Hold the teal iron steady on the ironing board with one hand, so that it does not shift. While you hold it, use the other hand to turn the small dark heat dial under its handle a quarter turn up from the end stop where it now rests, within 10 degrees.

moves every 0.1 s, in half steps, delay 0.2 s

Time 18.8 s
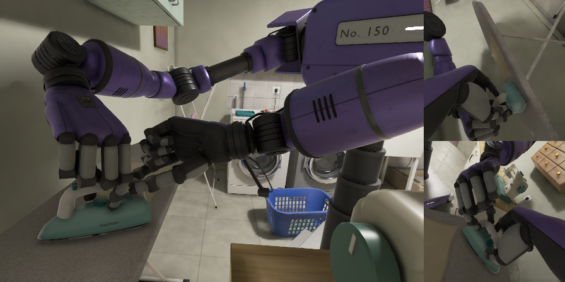C517 R439571368493598484581497442026t526545717i537619720m503576629r482570616l463569604e472517496 L457566379418533453549500413019t526451718i536386719m503424630r482429615l463431604e614479315

hold
hold
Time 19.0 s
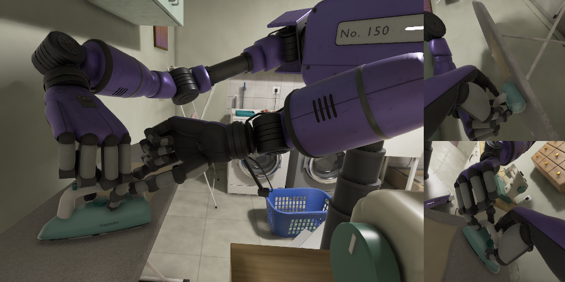C517 R439571368493598484581496442026t526545717i537619720m503576629r482570616l463569604e472517496 L457566379418533453549500413019t526451718i536386719m503424630r482429615l463431604e614478315

Lt500498500i498496500
Lt500489500i499504500
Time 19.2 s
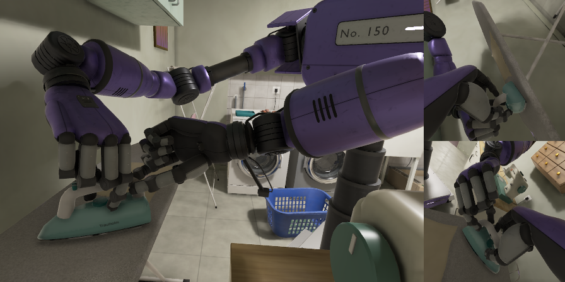C517 R439571368493598484581497442026t526545717i537619720m503576629r482570616l463569604e472517496 L457566379418533453549500413019t526451718i536386719m503424630r483429616l463431604e614478315

Lt500489500i499505500
Lt500495500
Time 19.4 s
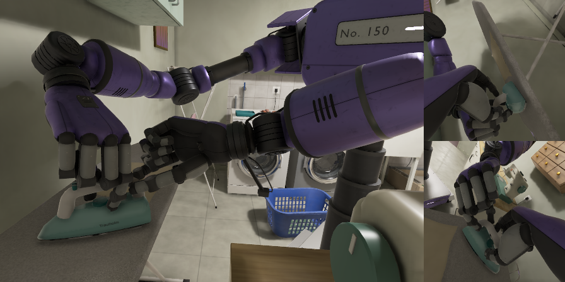C517 R439571368493598484581497442026t526545717i537619720m503576629r482570616l463569604e472517496 L457566379418533454549500413017t527448718i536385720m503424630r483429616l463431604e614478315

Lt500502500i499507500m500500501r499500500
Li499507500m500499501
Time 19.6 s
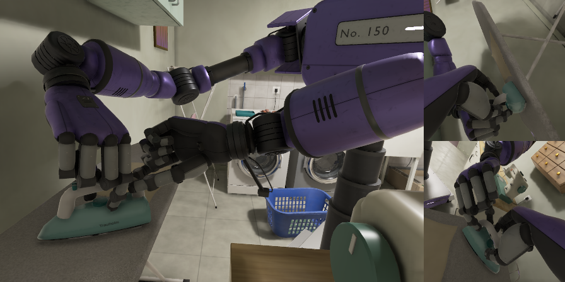C517 R439571368493598484581497442026t526545717i537619720m503576629r482570616l463569604e472517496 L457566379418533453549500413010t526442718i536387720m503424629r483429615l463431604e614478315

Li499508500
Lt500496499i499502498m500499501
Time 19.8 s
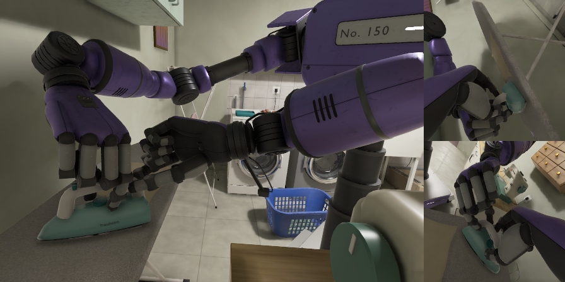C517 R439571368493598484581497442026t526545717i537619720m503576629r482570616l463569604e472517496 L457566379418533454549500413011t526444718i536389721m503425629r482429615l463431604e614478315

Lt501484497i500511496m500499498r500500497l500500497
Lt500495500i499504500m500499501r500500501l501500500
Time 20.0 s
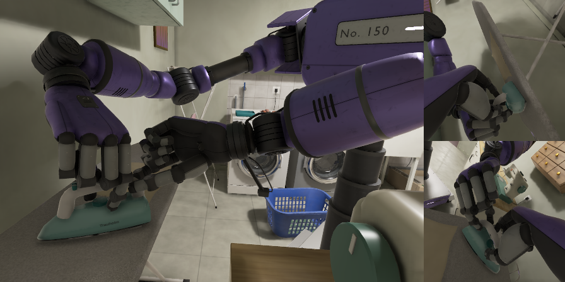C517 R439571368493598484581497442026t526545717i537619720m503576629r482570616l463569604e472517496 L457566379418533453549500413009t526444718i536393720m503424629r482429615l463431604e614478315

Lt501489497i499511497m501500498r500500498l501500498
Lt502477492i500525491m503500495r500499495l501499496
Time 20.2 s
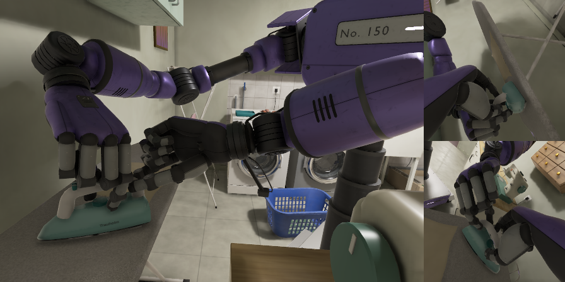C517 R439571368493598484581497442026t526545717i537619720m503576629r482570616l463569604e472517496 L457565379418533453549500413006t526441718i537394719m503424628r482430614l463431603e614478315

Lt503469488i501532487m503501494r500500495
L502498501i499530488m503501494r500499495l501499496
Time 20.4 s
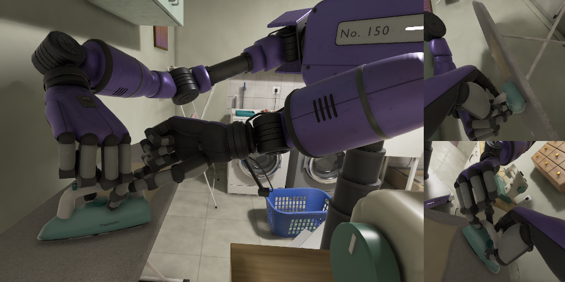C517 R439571368493598484581496442026t526545717i537619720m503576629r482570616l463569604e472517496 L457565379418533453549500413005t526441717i537395719m505424627r482429613l463431602e614479315

L503502503t502466488i496532487m503500494r500499495l501499496
L503506503i494532487m502500495r500499495l501499496
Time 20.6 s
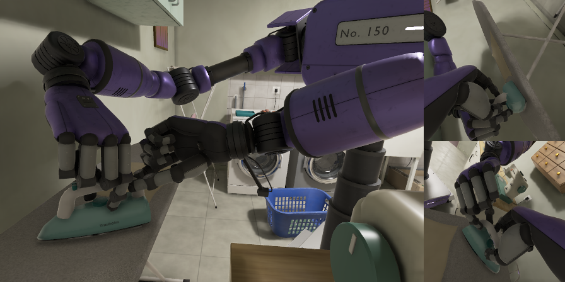C517 R439571368493598484581496442026t526545717i537619720m503576629r482570616l463569604e472517496 L456565379418532453550501413004t529441717i542396719m507425622r482429609l463430599e614479315

L503504503i495532487m502500495r500499495l500499496e494506508
Li495531487m501500495r500499495l500499496e494506508
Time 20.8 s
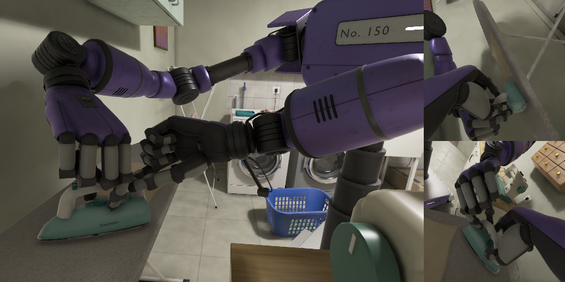C517 R439571368493598484581497442026t526545717i537619720m503576629r482570616l463569604e472517496 L456565378418532453550501413004t527441717i540397719m509424618r483429606l463429596e614479315

Ri498499500 Lt503467488i494530488m501499495r500499495l500499496
Ri497499500 Lt506468489i497529489m501499496r500499496l500499496
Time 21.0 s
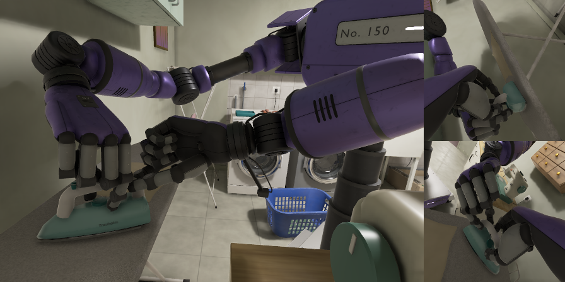C517 R439571368493598484581496442026t526545717i537619720m503576629r482570616l463569604e472517496 L457566378418532453550501413004t525441717i537397719m510424615r483428602l462428593e614479315

Ri498499500 Lt506469489i498528489m501498497r499498497l500499497
Ri500499500 Lt507471490m501498497l500499498
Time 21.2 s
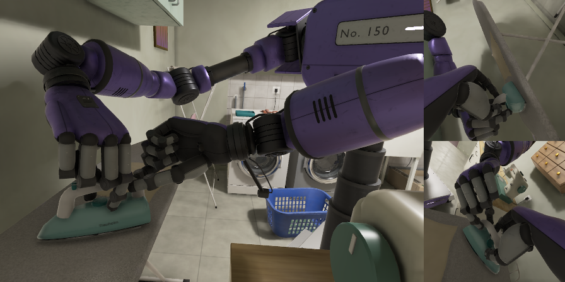C517 R439571368493598484581496442026t526545717i536619720m503576629r482570616l463569604e472517496 L457566379418533453550501413004t523440717i533396719m510424613r483428600l462428591e614479315

Rt500502500i499502499 Lt507473491i499526490m501498498r499497498
Rt500510500i498494499
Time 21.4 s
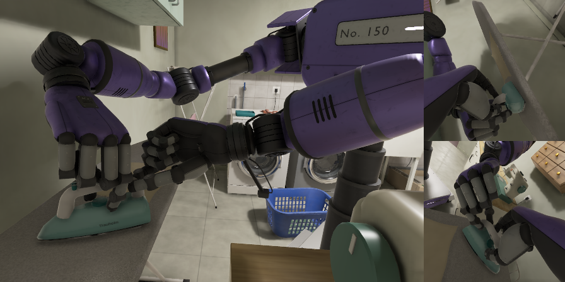C517 R439571368493598484581496442026t526545717i536620720m503576629r482570616l463569604e472517496 L457566379418533453549500413005t523440717i532396719m511422611r482427599l461427589e614478315

Rt500510500 Lt507474491
Rt500504500i499495500 Li504525491
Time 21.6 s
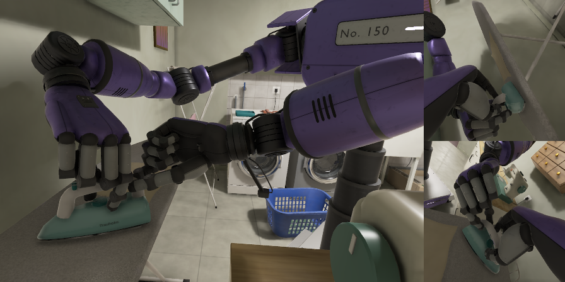C517 R439571368493598484581496442020t527551717i536619719m503576629r482570616l463569604e472517496 L457566379418533453549500413005t524440717i527396719m511421609r482425598l461427589e614478315

Rt500498500i499494500
Lt506473491i505526490
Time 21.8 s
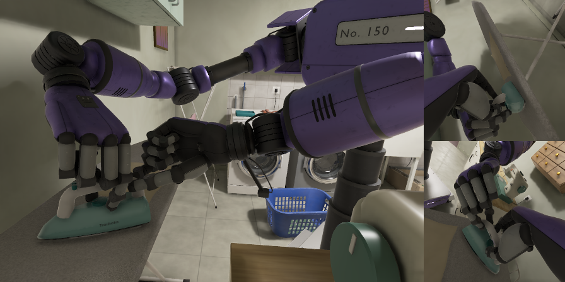C517 R439571368493598484581497442018t527552718i536618720m503575629r482570616l463569604e472517496 L457566379418533453549500413005t524440717i528396719m511421609r482425598l461427589e614478315

Ri499493500 Lt505472491i504527490
Ri499492499
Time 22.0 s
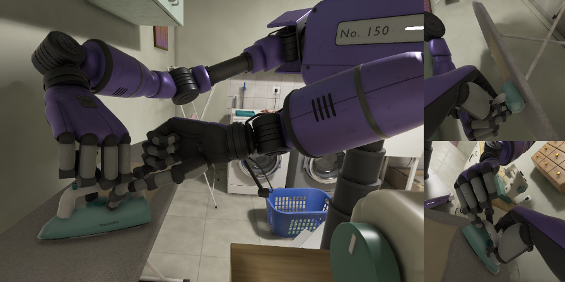C517 R439571368493598484581497442019t526551718i536617720m503575628r482570616l463569604e472517496 L457566379418533453549500413005t524440717i528396719m511421609r482425598l461427589e613478315

Ri499492499
Rt500505499i499498498m500501501r500500499
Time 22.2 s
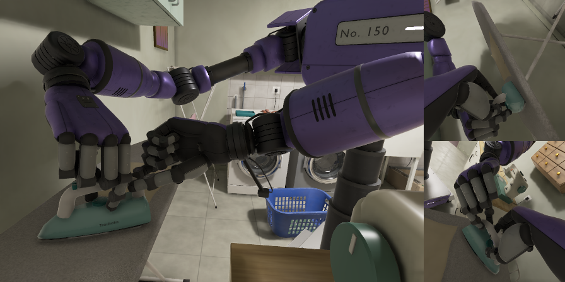C517 R439571368493598484581497442018t526551718i536616720m503575628r482570616l463569604e472517496 L457566379418533453549500413005t524440717i528396719m511421609r482425598l461427589e614478315

Ri497498498m502501499r500500497l501500498
Rt500506499i496498498m503501497r500501496l500500497 Lt504473491
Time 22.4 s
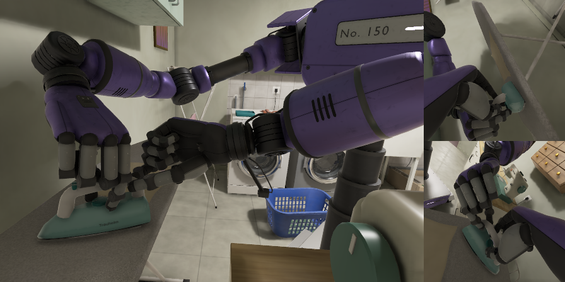C517 R439571368493598484581496442018t526551717i536615720m503575628r482570616l463569604e472517496 L457566379418533453549500413005t524440717i528396719m511421609r482425598l461427589e614478315

Rt501506499i496497499m503501496r500501495l500501496
Ri497496499m503501497r500501496
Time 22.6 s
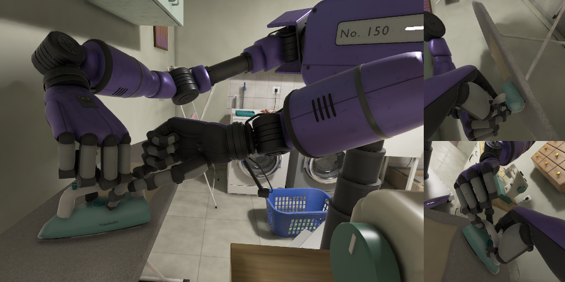C517 R439571368493598484581497442016t526553717i534615719m505575627r482570613l463569602e472517496 L457566379418533453549500413005t523440717i528396719m511421609r482425598l461427589e614478315

Rt500506498i497495499m502501498l501501497
R502496501500504500500t500506498i498495499m502500498r500501498
